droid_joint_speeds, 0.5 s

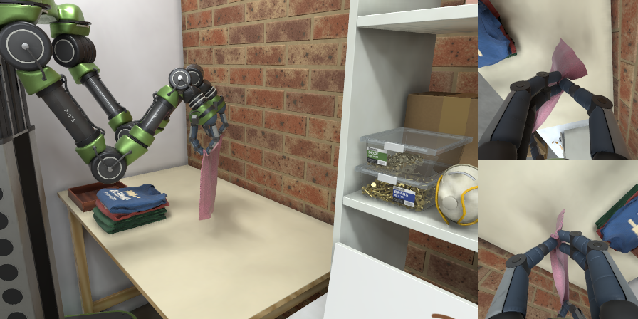R joints -19 20 120 -24 -105 -156, 541 -107 299, 1 0 -100, -95 31 -1, 0, tips 0 -10 145, 12 7 146, -12 8 147. L joints -20 27 111 -16 -100 -163, 591 71 309, 0 0 -100, 100 9 0, 0, tips 0 10 144, 12 -4 145, -12 -1 146. Torso joints 678. Base. Camera 474 -1260 587, 15 95 -27, 99 -16 0

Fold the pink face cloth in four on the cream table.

[0.14, -0.02, 0.04, -0.07, -0.06, 0.05, 1.00, 0.000, 0.000, 0.000, 0.000, 0.000, 0.000, 0.000, 0.000, 0.000, -0.11, 0.14, -0.26, 0.08, 0.14, -0.07, 1.00, 0.000, 0.000, 0.000, 0.000, 0.000, 0.000, 0.000, 0.000, 0.000, 0.000, 0.000, 0.000, 0.000]
